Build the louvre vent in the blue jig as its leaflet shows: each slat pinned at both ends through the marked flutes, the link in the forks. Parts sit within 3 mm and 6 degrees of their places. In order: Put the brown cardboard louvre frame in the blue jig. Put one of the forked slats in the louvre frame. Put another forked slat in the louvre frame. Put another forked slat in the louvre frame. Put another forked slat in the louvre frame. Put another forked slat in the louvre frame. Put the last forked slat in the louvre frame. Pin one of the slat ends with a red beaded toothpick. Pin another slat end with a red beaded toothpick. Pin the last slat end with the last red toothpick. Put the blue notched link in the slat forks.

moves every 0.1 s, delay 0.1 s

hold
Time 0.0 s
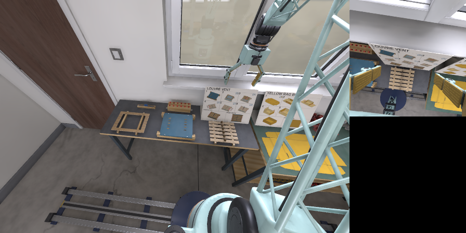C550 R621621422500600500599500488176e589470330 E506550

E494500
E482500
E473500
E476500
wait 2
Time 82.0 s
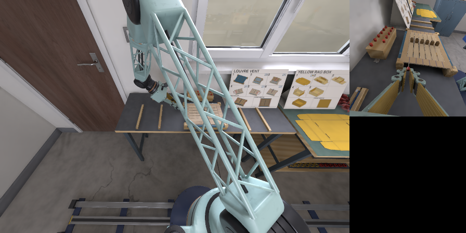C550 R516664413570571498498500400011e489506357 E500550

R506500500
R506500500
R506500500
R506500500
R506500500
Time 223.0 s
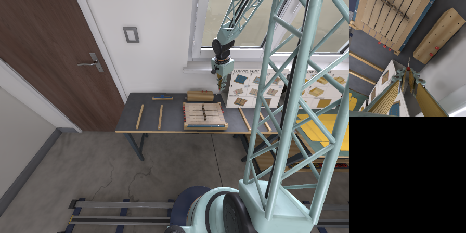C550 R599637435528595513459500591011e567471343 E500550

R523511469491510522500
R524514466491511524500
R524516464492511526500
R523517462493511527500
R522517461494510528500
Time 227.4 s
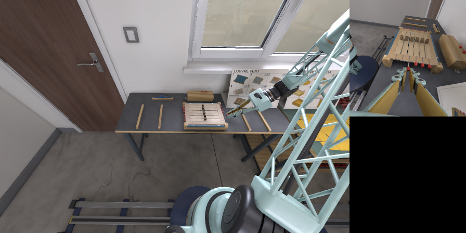C550 R610664389430571501502501600011e636500344 E500550

R494500500
R494500500
R493500499
R501500500
hold
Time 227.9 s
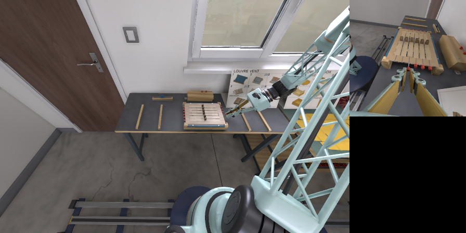C550 R608664389430571501502500600011e634499345 E500550

hold
hold
hold
hold
R503501499
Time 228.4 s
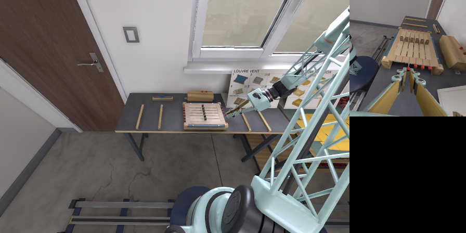C550 R609664389430571501502501600011e635500345 E500550

R506501499
R505501500500500501500
hold
hold
hold
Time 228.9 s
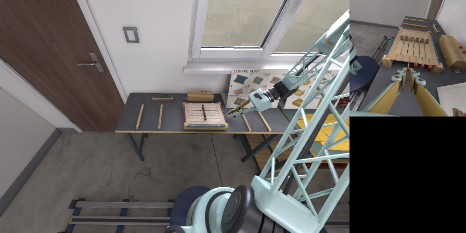C550 R610665389429570501502501600011e636501345 E500550

hold
R497500500
R495500500
R494500500
R492500500
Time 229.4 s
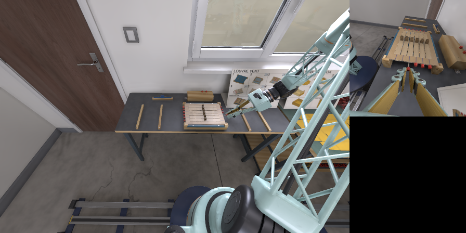C550 R609664389429571501502501600011e636501345 E500550

R493501500
R493501500
R501500500
R502500500
hold
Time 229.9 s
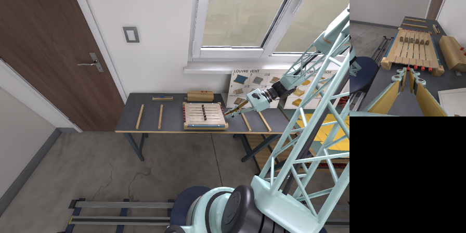C550 R608664389429571501502501600011e635500345 E500550

hold
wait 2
R499501500
R497501500
R495501500
R494500500
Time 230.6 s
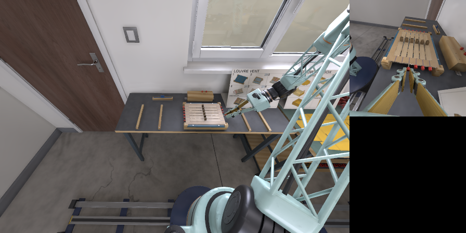C550 R608665389429570501502501600011e635500345 E500550

R492501500
R493500500
R503500500
hold
hold
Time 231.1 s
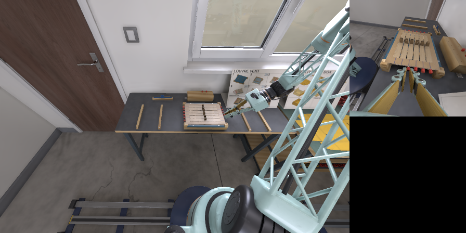C550 R606664389429571501502501600011e633500346 E500550

hold
hold
hold
hold
R498501500
R495501500
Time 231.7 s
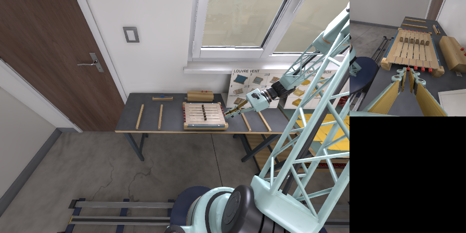C550 R607665389429571501502501600011e634500345 E500550

R494500500
R493500500
R493501500
R495501500
hold
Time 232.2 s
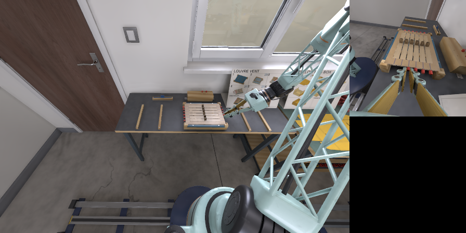C550 R604665390429571501502501600011e632499346 E500550

hold
hold
R499500500500500500510
R499500500500500500504
hold
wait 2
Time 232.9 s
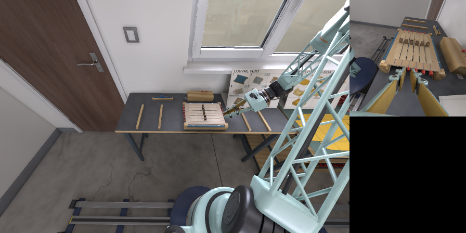C550 R604665389429571501502501600020e632499346 E500550

hold
hold
hold
R504496500
R507489500
R507477500500500499500
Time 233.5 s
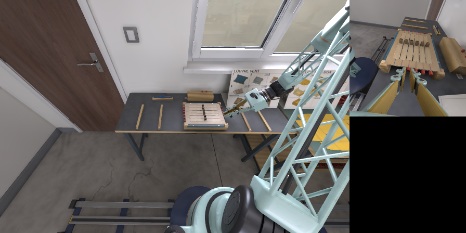C550 R605663389429571501502501600015e632499346 E500550

R503469502500499498509
R498471506500498495500
R494480512500496492500
R489489519501494486500
R487495525502492481500
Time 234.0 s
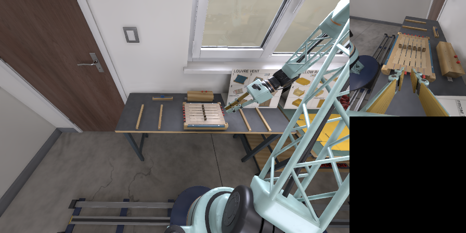C550 R604651393436577499498500600024e624488340 E500550

R484496530503490477500
R484497533503489474500
R482496534504489473500
R482496536506490472500
R482496536507490473500
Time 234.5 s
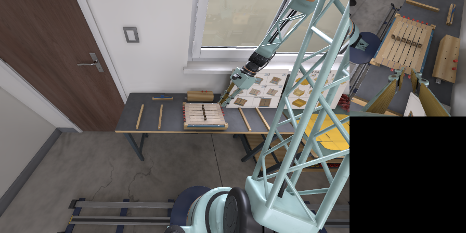C550 R597649409472596494480501598024e597478343 E500550

R483496534508490475500
R484496532508490476500
R485497529509491478500
R486497528509492480500
R487497526509492482500
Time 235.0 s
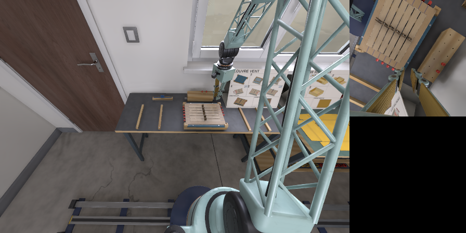C550 R589647425513599504464501593024e571474345 E500550

R487497525509492484500
R488497524509492484500
R489497522510492485500
R488498522510492485500
R488498522510492485500
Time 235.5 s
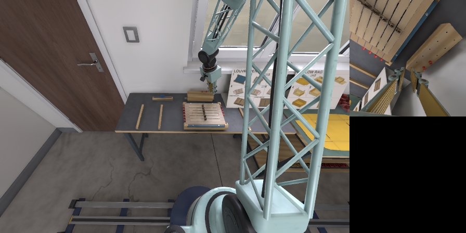C550 R583645438537591521452499588024e555475348 E500550

R487498524510492485500
R489498523510492486500
R489499521509493487500
R491506517508494489500
R493510513506495491500
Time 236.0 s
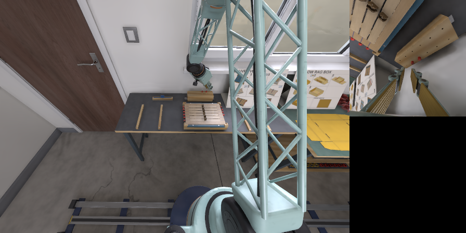C550 R578645449552576538441500581024e543480353 E500550

R497512507504497495500
R499512503
hold
hold
R501500499
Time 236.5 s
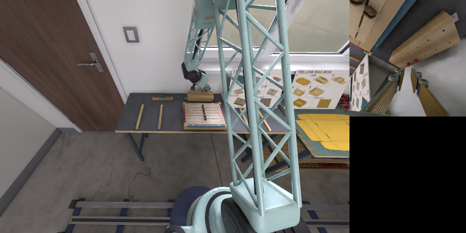C550 R576649452555571543438500579024e538486358 E500550

hold
hold
hold
R500503500
R500507500
R500510500
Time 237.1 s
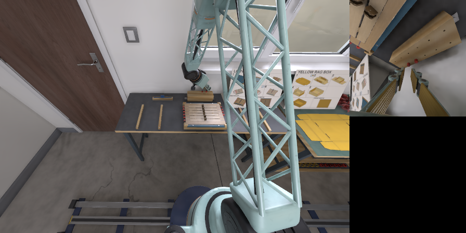C550 R576650452555571544438500578024e538486358 E500550

R500511500
R500509500
R500506500
R500503500
hold
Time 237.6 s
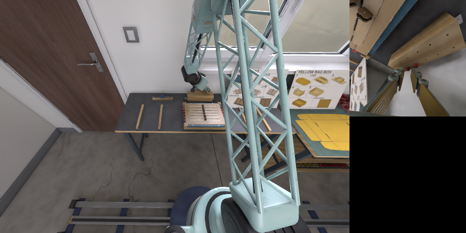C550 R576654452555571544438500579024e538490361 E500550

hold
R500501500500500500490
R500501500500500500490
R500501500500500500490
R500500500500500500486
hold
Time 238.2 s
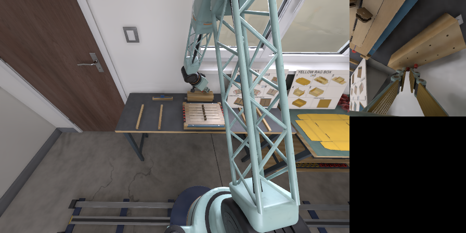C550 R576655452555571544438500578013e538490361 E500550

R500500500
hold
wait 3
R500491500
R500480500
R500465500
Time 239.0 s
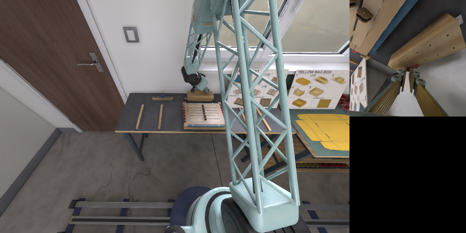C550 R576654452556571544438500578011e538489361 E500550

R500458500
R503462497498502502500
R507474493496503504500
R514488488494506508500
R518495483492508512500
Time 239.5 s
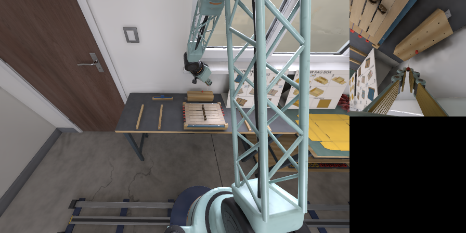C550 R577636450554573541439500579011e541477349 E500550

R520500480491508514500
R520503479490508515500
R520504479490509515500
R521505478490509515500
R522506476490509516500
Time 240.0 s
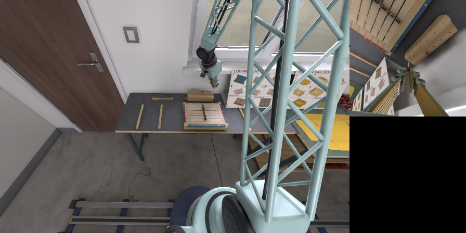C550 R587636440540588523451499587011e554471343 E500550

R523507475491509517500
R524508472491509519500
R525509469491509520500
R526511467491510521500
R527513464491510523500
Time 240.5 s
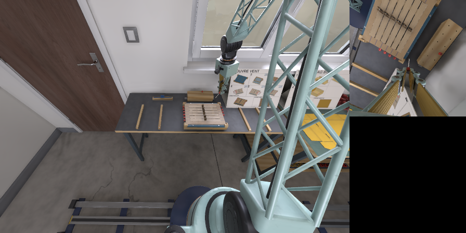C550 R598639426514599506466500594011e573470341 E500550

R528514461491510525500
R527515460493510526500
R525517459494510526500
R523517459496510525500
R522518459497510525500
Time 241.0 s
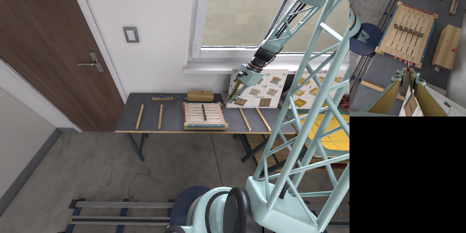C550 R611646407473596495483500599011e601476339 E500550

R519516461497509524500
R516516465497508522500
R512516469497506519500
R509517474498505516500
R505519481498504511500
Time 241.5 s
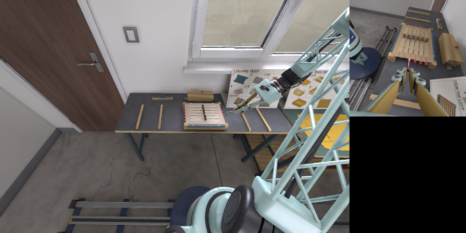C550 R620654388439579500499499600011e631489336 E500550

R501523488499502507500
R498521494499501503500
R498515498
R499506500
hold
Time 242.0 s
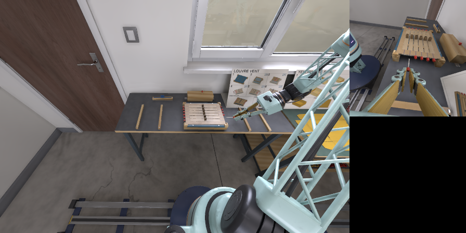C550 R621664382429570502503500600011e643501338 E500550

hold
hold
hold
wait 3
R498501500
R496501500
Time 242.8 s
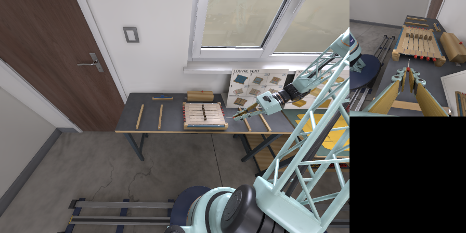C550 R621664382430571502503500600011e643500339 E500550

R494501500
R494500499
R494500499
R494500500
R494500501
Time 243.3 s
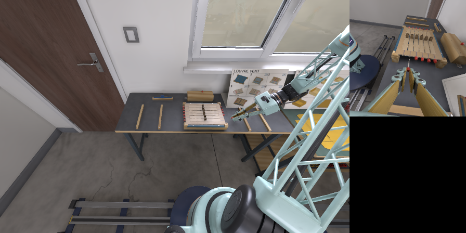C550 R618664382430571502503500600011e641500339 E500550

R494500500
R494500500
R493500500500500501500
R500500500
hold
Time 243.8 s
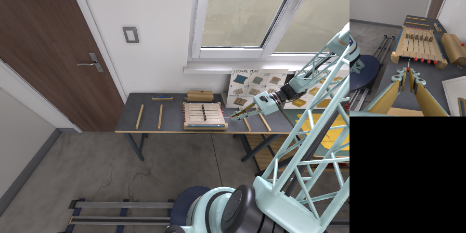C550 R616664382430571502503500600011e640499340 E500550

R500501500500500500500
hold
hold
hold
R504500500
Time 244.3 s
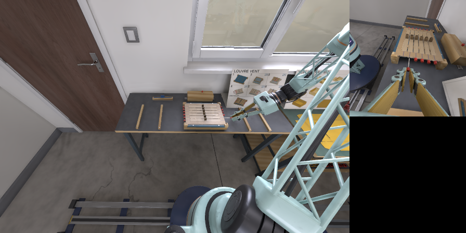C550 R616664382430571502503500600011e640500340 E500550

R508500500
R511500500
R512499500500499499500
R510500500
R507500500
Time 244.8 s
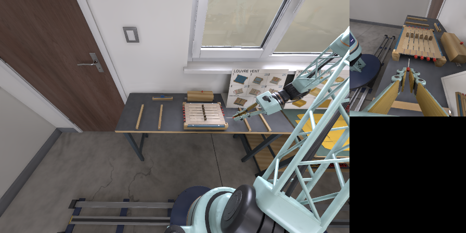C550 R621664382430571501502500600011e642500339 E500550

R504501500
hold
hold
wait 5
R499500500
R497500500
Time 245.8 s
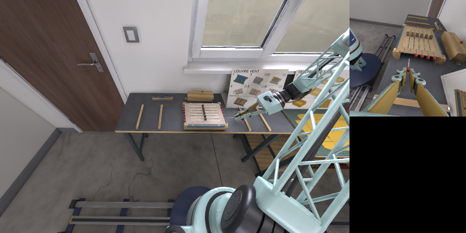C550 R622664382430572501502500600011e643501339 E500550

R495500500
R494500500500499500500
R493500500
R493500500
R494500500
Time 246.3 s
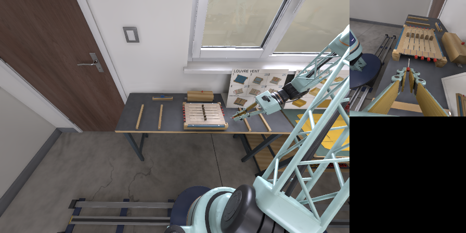C550 R620664382430572500501500600011e642500339 E500550

R494500500
R494500500
R494500501
R494499501
R494499500
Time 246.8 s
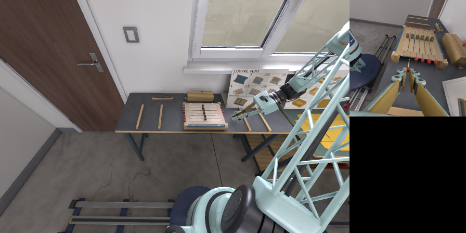C550 R616664382430572500501500600011e640499340 E500550

R500500500
hold
hold
hold
hold
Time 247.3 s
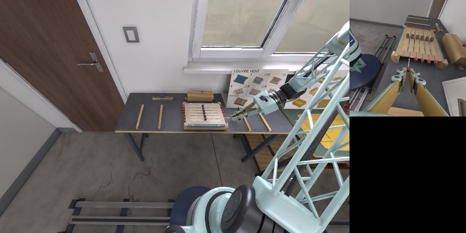C550 R617664383430572500501500600011e640500340 E500550

hold
R503500500
R507499500
R511499500
R512499499
R509500499
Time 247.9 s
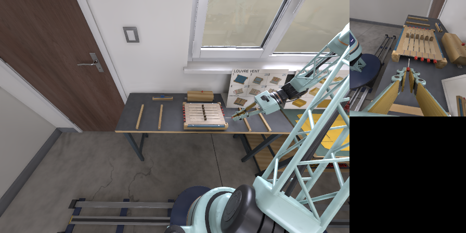C550 R619664383430572501501500600011e641500339 E500550

R506500500500500499500
hold
R502500500
hold
hold
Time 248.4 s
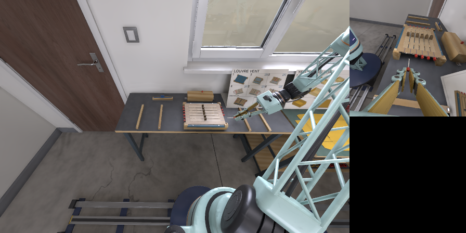C550 R622664382431572501501500600011e642500339 E500550

hold
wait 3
R498500500
R496500500
R495500500
R494500500
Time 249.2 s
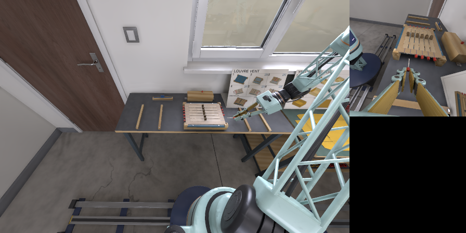C550 R621664382431572501501500600011e642500339 E500550

R494500500
R494500500
R494500499500501501500
R493500499
R494500500
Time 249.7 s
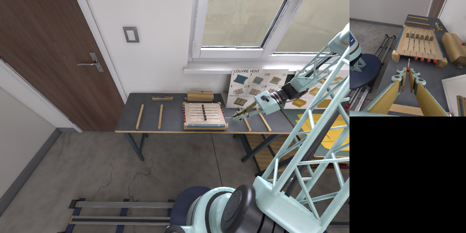C550 R618664382430572501502501600011e640499339 E500550

R494499501
R495500500
R500500500
hold
hold
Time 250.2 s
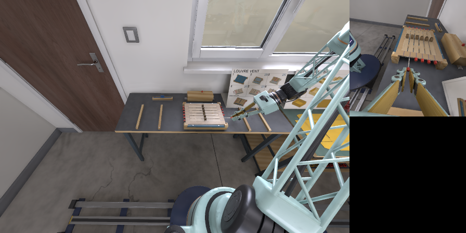C550 R617664382430572501502500600011e640499340 E500550

hold
hold
hold
R503500500
R507500500
R510500500500500499500
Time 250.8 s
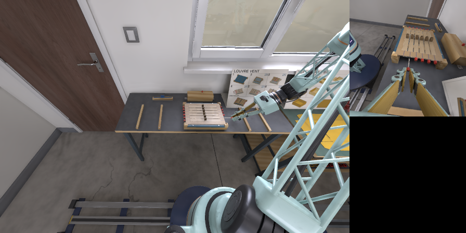C550 R617664382430572501502500600011e640499340 E500550

R511500501
R510500501
R507500500
hold
R501500500500500499500
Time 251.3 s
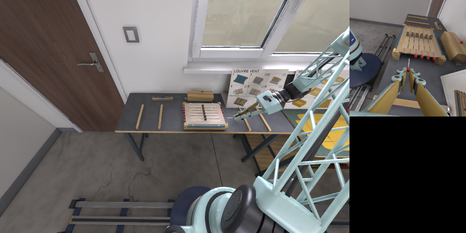C550 R622664382431572501502500600011e642500339 E500550

hold
hold
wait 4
R499500500
R496500500
R494500500
